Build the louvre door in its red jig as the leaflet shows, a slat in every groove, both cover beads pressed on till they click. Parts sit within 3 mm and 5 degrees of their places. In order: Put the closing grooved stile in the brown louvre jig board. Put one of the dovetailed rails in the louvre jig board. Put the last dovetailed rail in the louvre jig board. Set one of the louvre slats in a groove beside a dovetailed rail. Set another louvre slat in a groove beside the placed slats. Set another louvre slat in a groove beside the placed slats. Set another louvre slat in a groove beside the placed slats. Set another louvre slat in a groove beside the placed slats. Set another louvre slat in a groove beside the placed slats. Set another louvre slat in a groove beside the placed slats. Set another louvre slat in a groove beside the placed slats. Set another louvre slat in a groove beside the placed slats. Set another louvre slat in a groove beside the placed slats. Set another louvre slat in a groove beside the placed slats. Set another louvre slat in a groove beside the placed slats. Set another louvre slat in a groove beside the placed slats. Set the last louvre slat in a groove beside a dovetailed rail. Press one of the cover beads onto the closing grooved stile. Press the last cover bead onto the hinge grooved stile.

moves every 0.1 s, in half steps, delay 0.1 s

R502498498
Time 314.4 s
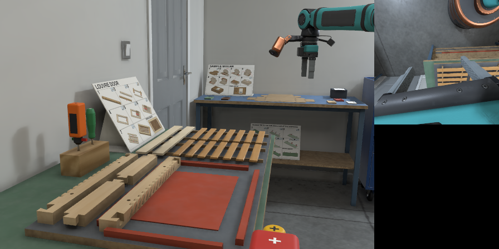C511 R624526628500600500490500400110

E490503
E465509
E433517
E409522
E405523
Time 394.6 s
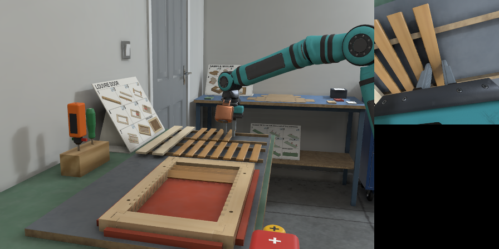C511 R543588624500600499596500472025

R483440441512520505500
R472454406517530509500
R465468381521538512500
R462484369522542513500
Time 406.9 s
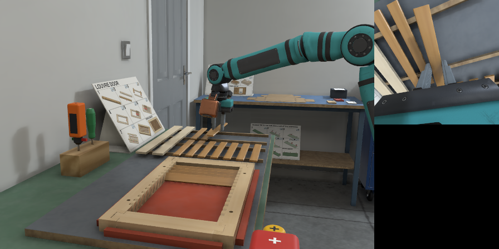C511 R529580613498600509590506458025

R470492355523544516500
R470492353524544515500
R469492353523544514500
R470494351523544513500
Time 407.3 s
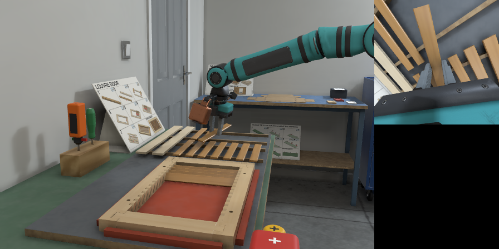C511 R525579594495598521579517441025

R472494352524544515500
R471494353523544514500
R472492352522544515500
R471492352522544515500
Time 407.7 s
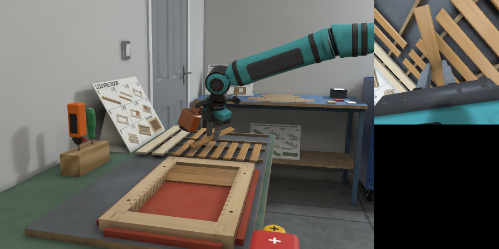C511 R520579572495594534562530428025

R472492352523546514500
R472494353524546515500
R473494351525546514500
R474492352524544514500
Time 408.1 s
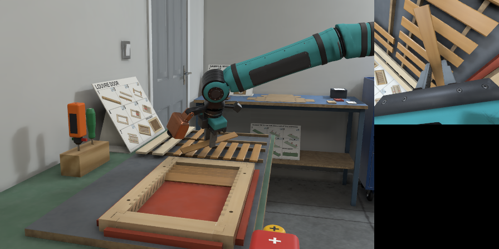C511 R516578550498589546541543420025

R473492351522544513500
R473492352522546514500
R474492351523546512500
R475494352523546513500
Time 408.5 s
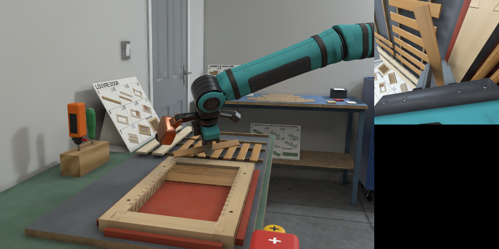C511 R511577527504582557519555419025

R475494352524544511500
R477498356523544511500
R478504364521542511500
R483518390518534510500
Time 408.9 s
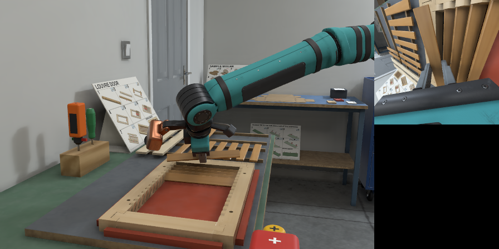C511 R507576505513575565496566425025

R488528419513526507500
R495526452
hold
hold
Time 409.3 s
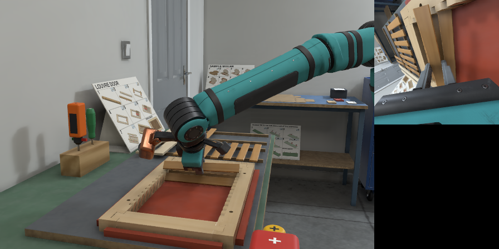C511 R505580493519571568484570431025

hold
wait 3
R501498504
R501498506
hold
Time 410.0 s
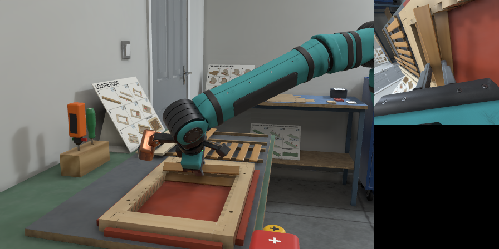C511 R505581492520571567483570431025

hold
hold
R502498501
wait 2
R501502496
R500506492
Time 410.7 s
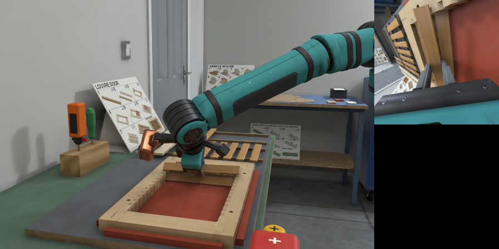C511 R505581492520571567483570431025

R500508490
R500508490
R499504494
R497504497
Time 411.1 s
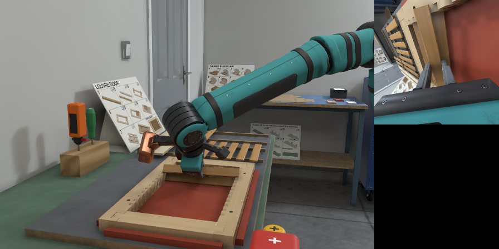C511 R505582491520571568483570431025

R496502499500502502500
R497504497501504506500
R498508492
R499512488
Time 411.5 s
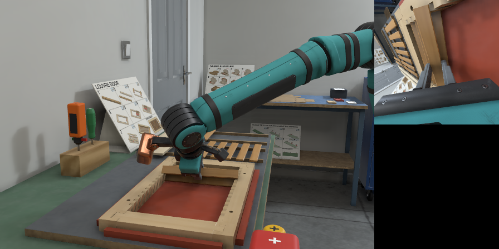C511 R504583490520571568482570431025

R498514486499502502500
R500514485
hold
hold
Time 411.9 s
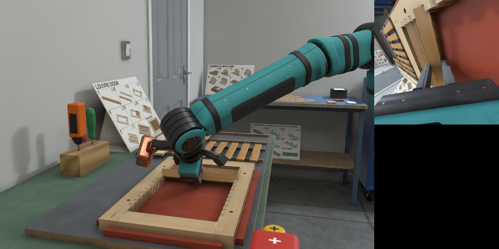C511 R503585488520571567480570431025

R502500499500500500500
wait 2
R501498502500500500510
R501498502500500500508
hold
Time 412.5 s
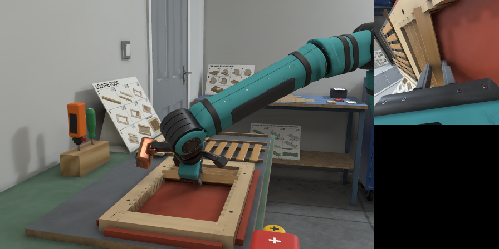C511 R503586487520571567480570431029

hold
R501486496
R498466484
R496448495498494499500
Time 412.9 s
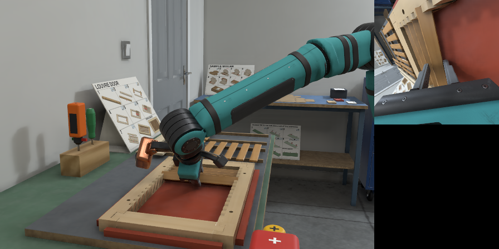C511 R503585487520571567480570431033

R500438529493484496500
R506446575486474494500
R512464615482466492500
R516482635480462490500
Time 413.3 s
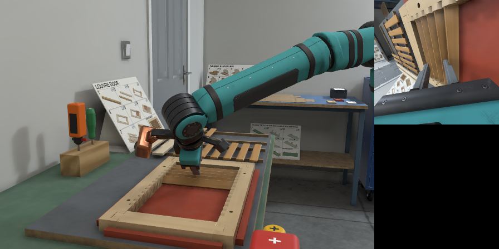C511 R503577491516574566488568427033

R517494645478458489500
R520498649479458489500
R521498650478456490500
R521498652479456490500
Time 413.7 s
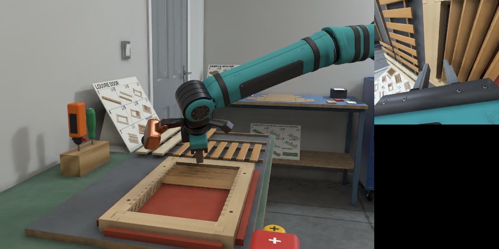C511 R506576516506581559511558419033

R521500650479456489500
R519500651480456490500
R521500649478456490500
R521500649478458490500
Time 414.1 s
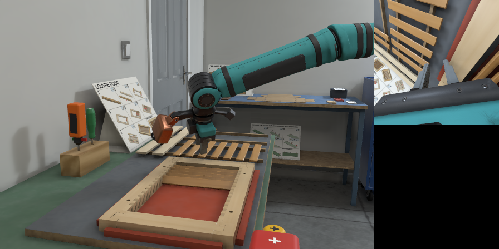C511 R508577536500586551530548418033

R520498649479458489500
R522500648478458490500
R521500649481456489500
R523500649480456490500
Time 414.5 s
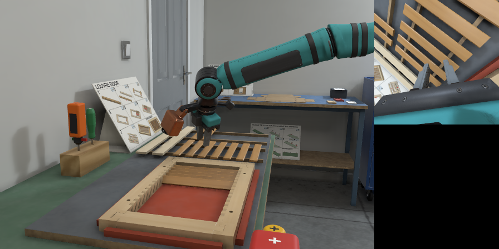C511 R511577558495592539551536422033

R523498648481456489500
R523498648479458488500
R524498647478458489500
R524500647479458487500
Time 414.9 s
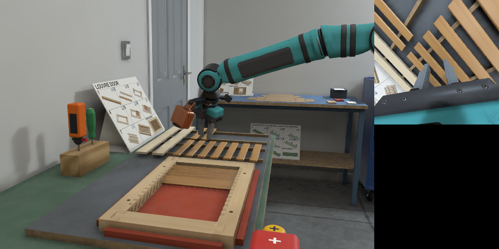C511 R514578581493596527569524432033

R525498648479456489500
R525498647480456488500
R526498647479456488500
R526500646481458489500
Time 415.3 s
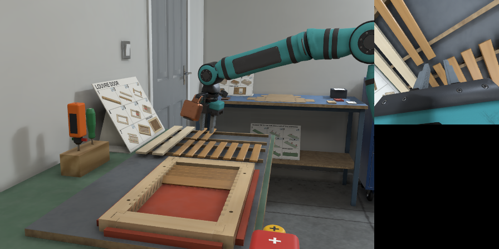C511 R517578603494599514584513448033

R523506641480460489500
R523514625484464490500
R518524599485472491500
R515526565492480495500
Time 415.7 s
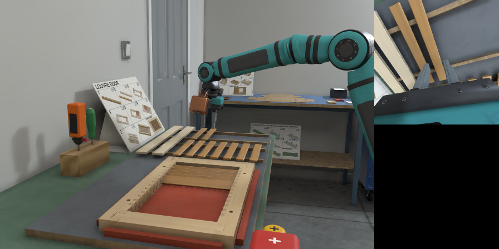C511 R521579624498600503594503466033

R508518535
hold
hold
hold
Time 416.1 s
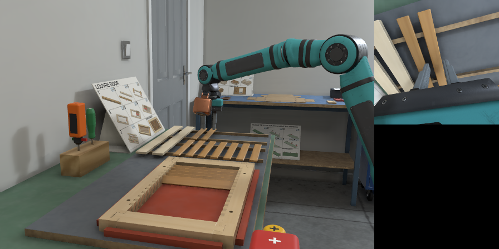C511 R522582630499600500596501472033

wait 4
R501496496
hold
hold
R501496496
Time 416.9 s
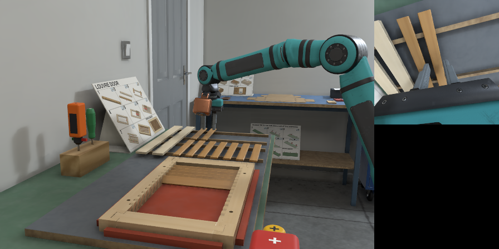C511 R522582630499600500596501472033

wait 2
R503510497499500498500
R504524499
R504534499
R502534499
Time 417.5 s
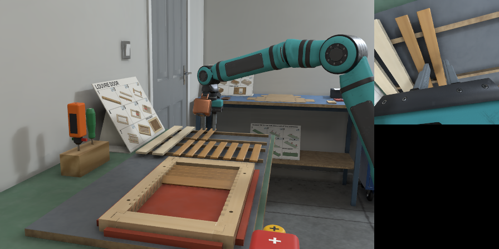C511 R522584630500600500596500472033

R501522498
R501512498
hold
hold
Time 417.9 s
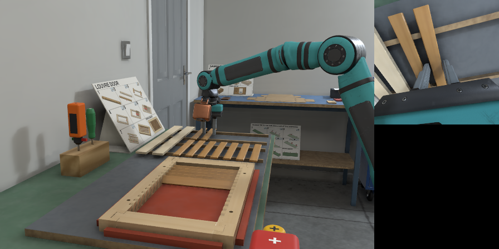C511 R522588630500600500596499472033

hold
hold
R502496499500500500467
hold
hold
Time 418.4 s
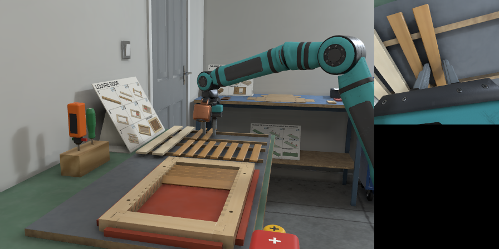C511 R522589630500600500596499472025

hold
R501484496
R500460494
R498444473505508503500
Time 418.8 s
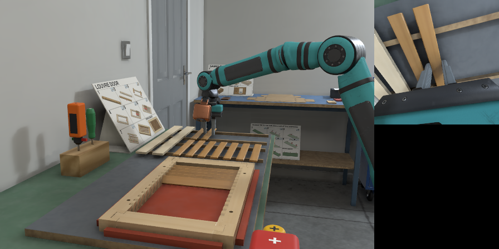C511 R522588630500600499596499472025

R492442438510518505500
R487454402515528508500
R482468373520534510500
R481482362521538511500
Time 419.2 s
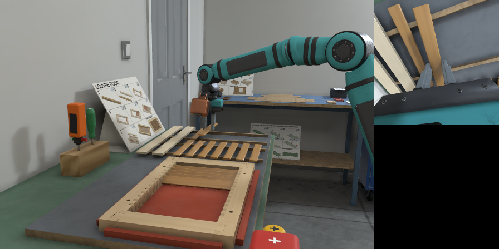C511 R520580621498600505593503463025

R479490357522540512500
R480492357522542514500
R481492356521542514500
R483492353522542512500
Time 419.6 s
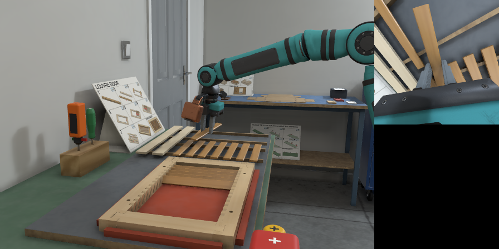C511 R517579600495598517583514445025

R482494354521540512500
R482494352523540513500
R483494354522540513500
R483492354521542513500
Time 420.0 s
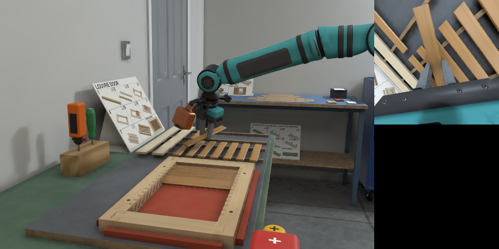C511 R514579579494595530568526431025

R483492353520542514500
R483494354521542513500
R484492354523542513500
R483494355523540513500
